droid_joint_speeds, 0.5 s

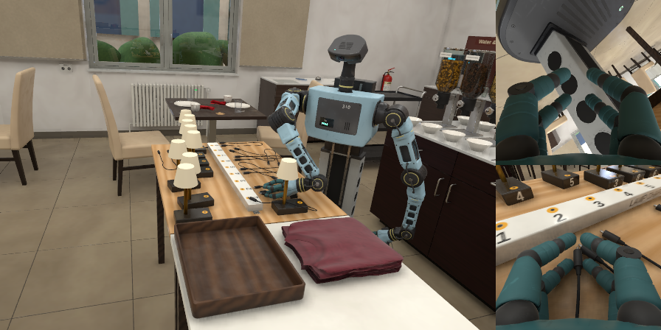R joints 86 -10 -137 78 78 -113 -103, 427 -161 828, 25 -91 -32, -96 -26 0, 3, tips 19 -10 131, 19 10 131, -19 13 131, -19 -14 131. L joints -6 33 -97 33 7 51 -146, -26 224 476, -10 -77 -63, 66 -53 53, 17, tips 19 17 131, 19 -17 131, -19 -16 131, -19 17 131. Torso joints 671. Base. Camera 1684 435 1465, -82 -46 -36, -51 86 7

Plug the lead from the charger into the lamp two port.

[0.15, 0.07, 0.09, 0.17, 0.05, -0.08, 0.01, 0.97, 0.000, 0.000, 0.000, 0.000, 0.000, 0.000, 0.000, -0.003, -0.001, 0.000, 0.005, -0.002, 0.00, 0.00, 0.00, 0.00, 0.00, 0.00, 0.00, 0.84, 0.000, 0.000, 0.000, 0.000, 0.000, 0.000, 0.000, 0.000, 0.000, 0.000, 0.000, 0.000, 0.000, 0.000, 0.000, 0.000]
